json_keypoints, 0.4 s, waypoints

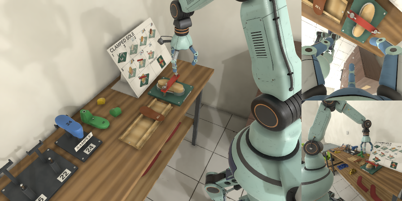R 304 -330 223, 0 0 -100, -35 -94 0, 99, tips 0 -58 147, 50 28 146, -50 29 146. Base. Camera 221 534 801, 20 -70 -68, -98 -21 -7
{"arm": {"points": [304.4, -330.3, 343.0, 325.4, -274.3, 223.1, 283.2, -385.7, 222.9], "thumb": [0.0, -57.7, 146.5], "index": [49.7, 28.3, 146.2], "middle": [-50.1, 28.7, 146.4]}, "base": [0.0, 0.0, 0.000]}

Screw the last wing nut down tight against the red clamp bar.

{"done": true}
